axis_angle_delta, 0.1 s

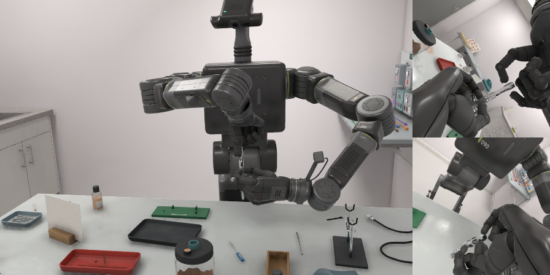R 444 -28 223, -10 5 -99, -95 29 11, 8, tips 18 31 106, 18 63 108, 6 44 74, -10 40 66, -21 39 60. L 437 -39 176, -65 -73 21, -75 67 2, 0, tips 18 -36 106, 19 -55 108, 7 -45 62, -11 -43 55, -23 -42 51. Base. Camera 1377 -71 502, -97 -5 -24, -4 100 -4

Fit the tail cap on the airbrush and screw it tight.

right position: -0.1 -0.1 0.0; rotation: 0.00 -0.08 1.00 13.5; thumb: 0.0 0.0 0.0; index: 0.0 0.0 0.0; middle: 0.0 -0.1 0.0; ring: 0.0 0.0 0.0; little: 0.1 0.0 -0.1
left position: 0.0 -0.1 0.1; rotation: 0.97 -0.23 0.04 0.1; thumb: 0.2 -1.9 -1.1; index: 0.5 2.1 -1.8; middle: 0.0 0.0 -0.1; ring: 0.0 0.0 0.0; little: 0.1 0.0 -0.1
base: 0.0 0.0 0.0
